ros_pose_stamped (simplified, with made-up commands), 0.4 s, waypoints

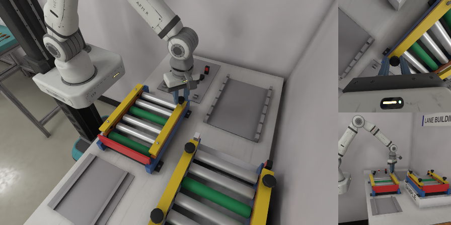R 576 43 987, -1 0 -100, -62 -78 1, 28. Base. Camera 797 -386 1501, -34 53 -78, 86 51 -3
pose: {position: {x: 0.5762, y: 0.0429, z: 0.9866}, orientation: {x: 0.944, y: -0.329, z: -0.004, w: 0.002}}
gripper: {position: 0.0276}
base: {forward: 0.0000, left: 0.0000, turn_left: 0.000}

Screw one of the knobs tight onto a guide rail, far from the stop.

pose: {position: {x: 0.5767, y: 0.0430, z: 0.9760}, orientation: {x: 0.944, y: -0.329, z: -0.004, w: 0.002}}
gripper: {position: 0.0010}
base: {forward: -0.0002, left: 0.0000, turn_left: 0.000}
